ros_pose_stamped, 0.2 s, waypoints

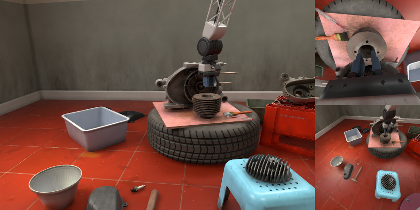R 931 -44 396, 0 0 -100, 21 98 0, 20. Camera 65 881 643, 79 -55 -27, -58 -82 -3
pose: {position: {x: 0.9305, y: -0.0442, z: 0.3961}, orientation: {x: 0.106, y: 0.994, z: 0.001, w: 0.001}}
gripper: {position: 0.0204}

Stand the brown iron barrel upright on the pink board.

pose: {position: {x: 0.8777, y: -0.0179, z: 0.4216}, orientation: {x: 0.106, y: 0.994, z: 0.001, w: 0.004}}
gripper: {position: 0.0836}
